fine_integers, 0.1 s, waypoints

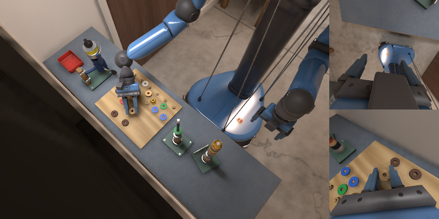R 629 -220 47, 48 57 -67, 76 -65 0, 30. L 338 240 125, 0 0 -100, 0 -100 0, 94. Base. Camera 759 162 892, -25 -30 -92, -70 72 -5
62935,-21952,4717,-23544,-10861,-10497,3024,33804,23978,12534,-31413,-1,11,9400,0,0,0

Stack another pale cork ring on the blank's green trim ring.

61622,-14860,15004,-23574,-10867,-10479,2593,33809,23984,12624,-31415,0,3,9400,-27,-58,1
